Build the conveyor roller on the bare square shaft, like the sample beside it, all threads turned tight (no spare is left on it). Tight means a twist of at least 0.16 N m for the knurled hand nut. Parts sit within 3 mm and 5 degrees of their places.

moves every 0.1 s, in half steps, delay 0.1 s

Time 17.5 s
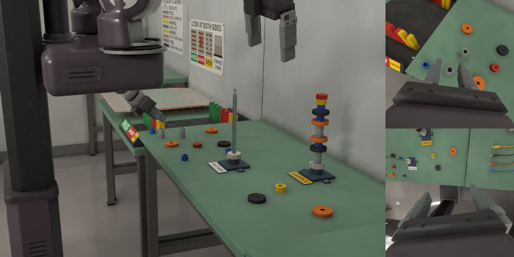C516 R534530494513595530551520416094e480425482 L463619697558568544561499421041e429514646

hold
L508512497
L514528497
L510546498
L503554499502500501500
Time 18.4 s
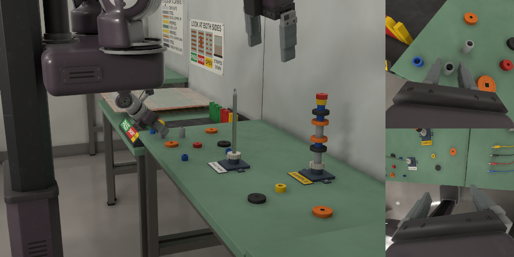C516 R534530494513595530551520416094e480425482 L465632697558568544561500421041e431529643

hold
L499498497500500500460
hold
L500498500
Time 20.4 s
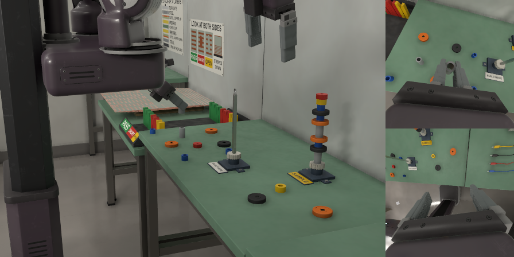C516 R534531494513595530551519416094e480425482 L489597662568568525535500406021e447488641

L553446423501520498500
L554444421498522499500
L552444420498522499500
L551446422499520497500
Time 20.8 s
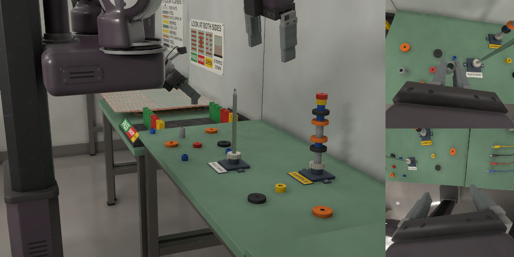C516 R534531493513595530551519416094e480425482 L500585646571569515521500402021e457476633

L551444422499520497500
L551444422498520499500
L550444424498520499500
L547446427501520498500
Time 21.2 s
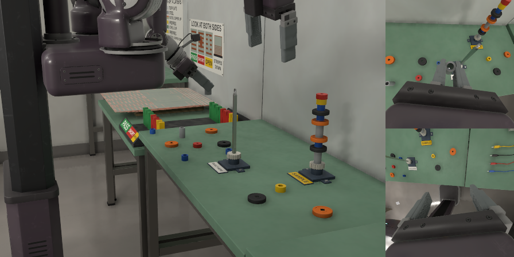C516 R534531493513595530551519416094e480425482 L511574629573569505507500400021e465465622

L542450433501518498500
L534462447498514499500
L521474466498510499500
L510486482
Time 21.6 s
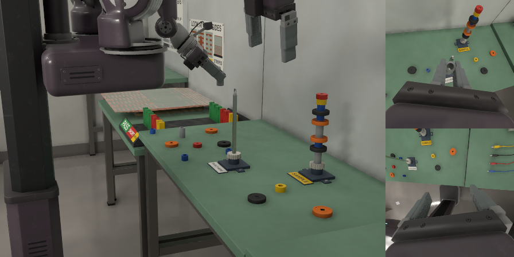C516 R534531493513595530551520417094e480425482 L518566618573568498497500400021e470457613

hold
hold
hold
hold
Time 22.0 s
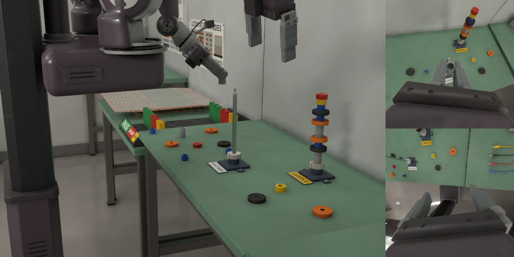C516 R534531493513595530551520417094e480425482 L519565618573568497496500400021e470457613

hold
L497498501
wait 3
L516500498
L534502497
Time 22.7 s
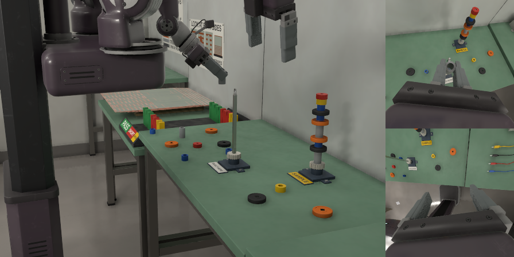C516 R534531493513595530551520417094e480425482 L519565618573568497496500400021e471457613

L543504497
L542504499
L527510499
L509516500
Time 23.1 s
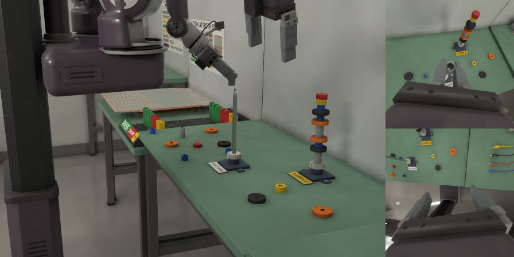C516 R534531493513595530551520417094e480425482 L528567618573568497496500400021e476459611

L498528499
L496536498
L498544499
L498550499
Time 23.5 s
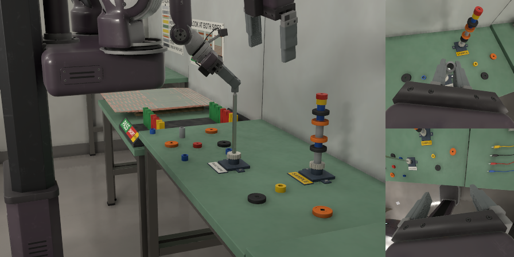C516 R534531493513595530551520417094e480425482 L529574618573568497496500400021e479467613

L497560501
L497570501
L497578501
L499578502
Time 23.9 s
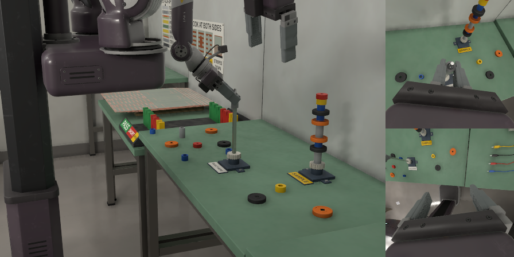C516 R534531493513595530551520417094e480425482 L529588617573568497496500400021e482482617

L499578502
L499576502
L499578502
L499576502e508576508
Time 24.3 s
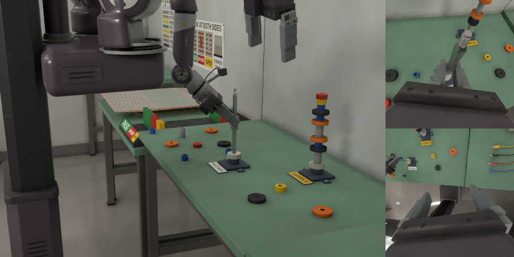C516 R534531493513595530551520417094e480425482 L529604617573568497496500400021e484495618

Re501500498 L499566502
L499552502
L499534502
L499522502
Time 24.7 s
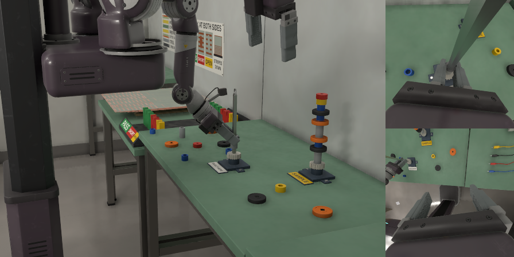C516 R534530493513595530551520417094e480425482 L529620617573568497496500400021e485512619

L499510502
L499502502500500500520
hold
hold
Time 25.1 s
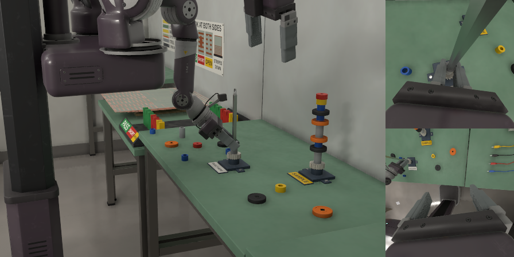C516 R534531493513595530551520417094e480425482 L529622618573568497496500400041e485513619

hold
hold
hold
L498496499
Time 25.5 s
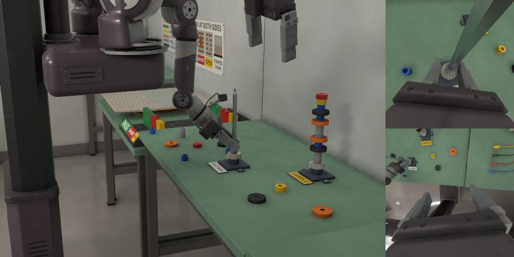C516 R534531493513595530551520417094e480425482 L529622618573568497496500400041e485513619

L496496500
L485494500
Re500502500 L470488500e478490506
Re500504500 L446480503e458482510
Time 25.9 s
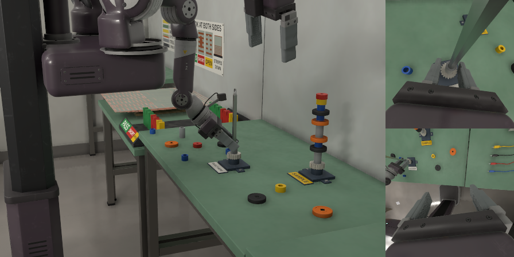C516 R534531493512595530551520417094e480425482 L527621618573568497496500400041e482512620

Re500504500 L433478508500498500514e446480518
L445488537500492500500e449492526
Re504496500 L466502568500486500517
L493510586500482500500
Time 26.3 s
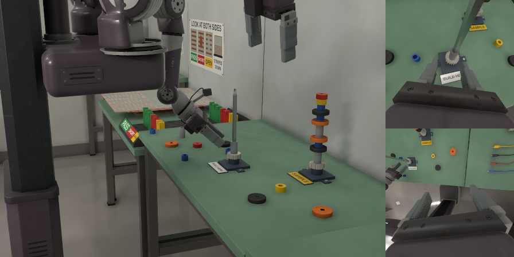C516 R534531493513595530551520417094e480425482 L516618621573568499499500400055e474509623

L513512595500478500503
L519510597502478501500
L521504598502478501500
L520500596500478500500
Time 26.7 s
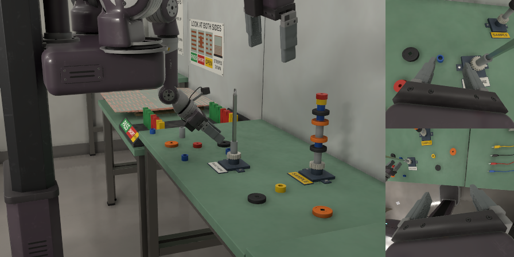C516 R534531494512595530551520417094e481425482 L518621644573568511515500401066e469513630

L520500596500476500500
L519498593502478501500
L515498581502480501500
L511498559500484500500
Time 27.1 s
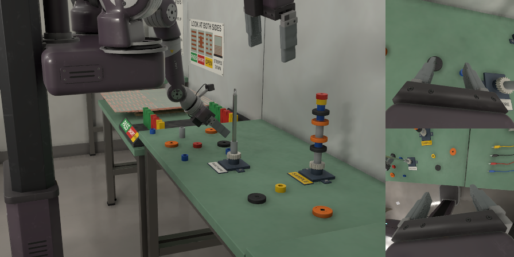C516 R534531494513595530551520417094e481425482 L522622665570568522531500405066e469517633

L507496540500490500500
L502496520502494501500
L500496504
hold
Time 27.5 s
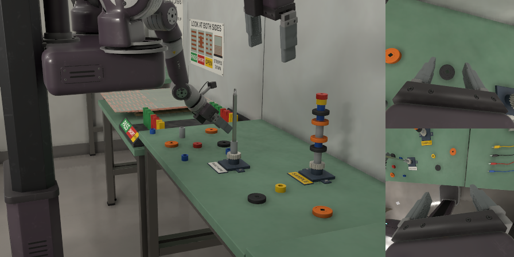C516 R534531494513595530551520417094e480425482 L523622672568568527537500407066e469518633

hold
L501514498500494500500
L500530500500490500500
L500546500500490500500
